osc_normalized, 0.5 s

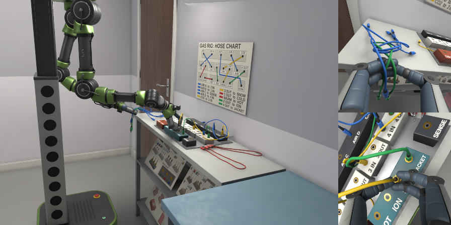R 527 -405 898, 44 -30 -85, -80 -56 -21, 0, tips 0 -8 128, 12 12 131, -12 0 126. L 427 39 890, 90 -17 -40, -10 -98 19, 0, tips 0 4 129, 12 -2 131, -12 -3 130. Base. Camera -108 -1627 1334, 41 88 -24, 91 -41 3

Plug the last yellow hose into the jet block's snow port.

[0.001, 0.001, 0.016, 0.000, 0.000, 0.000, 1.00, 0.000, 0.009, -0.003, 0.000, -0.005, -0.006, 0.000, -0.007, -0.003, 0.000, 0.000, 0.000, 0.000, 0.000, 0.000, 1.00, 0.000, 0.000, 0.000, 0.000, 0.000, 0.000, 0.000, 0.000, 0.000, 0.000, 0.000, 0.000]
